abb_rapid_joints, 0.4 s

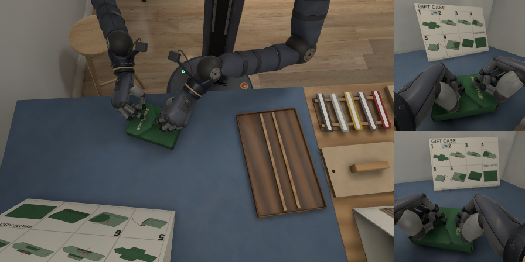R joints 2 36 -30 115 9 -36 73, 504 -122 846, 30 60 -74, 95 -23 20, 0, tips 21 44 80, 17 49 125, 6 44 74, -10 40 66, -22 38 59. L joints 17 14 -52 103 -8 -47 79, 503 -78 840, 22 -61 -76, -97 -10 -20, 0, tips 21 -44 80, 17 -50 125, 6 -43 74, -10 -40 66, -22 -39 60. Torso joints 720. Base. Camera 751 107 1501, -35 -9 -93, -26 96 1
T_ROB_R: MoveAbsJ [1.8,36.1,-30.4,114.8,8.7,-36.5,73.1], vmax, fine, tool0;
T_ROB_R: g_MoveTo 0.0;
T_ROB_R: Set_thumb [20.8,44.2,80.1];
T_ROB_R: Set_index [17.0,48.9,124.9];
T_ROB_R: Set_middle [5.9,43.7,74.3];
T_ROB_R: Set_ring [-10.3,40.4,66.2];
T_ROB_R: Set_little [-22.5,38.3,59.3];
T_ROB_L: MoveAbsJ [16.8,14.0,-51.9,102.8,-8.3,-47.3,79.4], vmax, fine, tool0;
T_ROB_L: g_MoveTo 0.0;
T_ROB_L: Set_thumb [21.1,-44.3,80.4];
T_ROB_L: Set_index [16.8,-50.2,125.1];
T_ROB_L: Set_middle [6.1,-43.4,74.4];
T_ROB_L: Set_ring [-9.9,-39.9,66.3];
T_ROB_L: Set_little [-22.1,-38.6,59.7];
Set_torso [719.7];
Set_base [0.0,0.0,0.0];

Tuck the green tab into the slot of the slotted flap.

T_ROB_R: MoveAbsJ [1.7,35.6,-30.6,114.4,8.2,-36.3,73.0], vmax, fine, tool0;
T_ROB_R: Set_thumb [20.8,44.3,79.9];
T_ROB_R: Set_index [16.9,48.2,125.0];
T_ROB_R: Set_middle [6.1,43.9,75.0];
T_ROB_R: Set_ring [-10.1,40.3,66.6];
T_ROB_R: Set_little [-22.0,38.1,59.7];
T_ROB_L: MoveAbsJ [16.7,14.3,-51.8,102.9,-8.0,-47.2,79.4], vmax, fine, tool0;
T_ROB_L: Set_thumb [21.1,-43.7,80.2];
T_ROB_L: Set_index [15.4,-53.4,125.8];
T_ROB_L: Set_middle [6.0,-43.4,74.3];
T_ROB_L: Set_ring [-10.0,-39.4,66.8];
T_ROB_L: Set_little [-22.1,-38.6,59.6];
